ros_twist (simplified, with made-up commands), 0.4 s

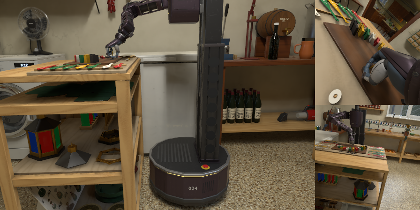R 441 75 856, 3 11 -99, 87 48 8, 0, tips 16 32 90, 17 39 90, 6 38 52, -9 37 46, -19 36 42. Base. Camera 142 1358 944, 4 -96 -27, -100 -3 -2

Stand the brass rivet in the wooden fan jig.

twist: {linear: {x: 0.001, y: 0.000, z: 0.008}, angular: {x: 0.00, y: 0.00, z: 0.00}}
gripper: {position: 0.000}
thumb: {thumb_x: 0.000, thumb_y: -0.007, thumb_z: 0.004}
index: {index_x: -0.003, index_y: 0.007, index_z: 0.005}
middle: {middle_x: 0.000, middle_y: 0.000, middle_z: 0.004}
ring: {ring_x: 0.000, ring_y: 0.000, ring_z: 0.000}
little: {little_x: 0.000, little_y: 0.000, little_z: 0.000}
cmd_vel: {linear: {x: 0.000, y: 0.000}, angular: {z: 0.000}}
